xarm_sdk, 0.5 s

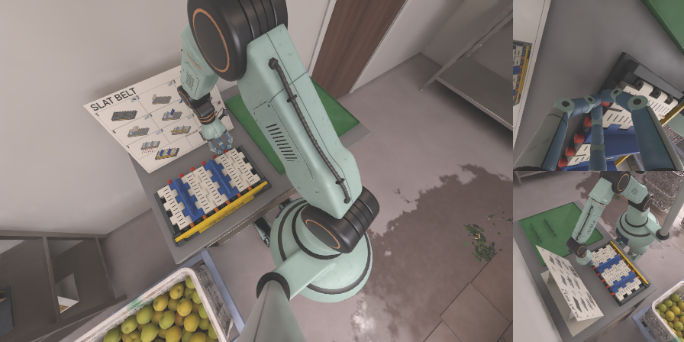R 407 91 842, -31 -5 -95, -95 2 31, 5, tips 0 -3 144, 12 6 146, -13 4 145. Base. Head -34 68. Camera 21 178 1481, 32 -21 -92, -55 -83 0
arm.set_servo_cartesian([406.9, 91.1, 841.9, 162.1, -2.8, -90.3])
arm.set_gripper_position(28)
arm.move_thumb(0.0, -3.5, 144.2)
arm.move_index(12.2, 6.0, 145.7)
arm.move_middle(-13.1, 4.5, 145.3)
base.move(0.0, 0.0, 0.0)
head.move(-33.7, 67.7)

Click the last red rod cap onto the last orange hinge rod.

arm.set_servo_cartesian([406.2, 88.0, 841.4, 162.1, -2.9, -90.2])
arm.set_gripper_position(0)
arm.move_thumb(0.0, -3.4, 144.2)
arm.move_index(6.6, 3.4, 143.4)
arm.move_middle(-6.5, 3.7, 142.8)
base.move(0.0, -0.1, 0.0)
head.move(-33.6, 67.6)
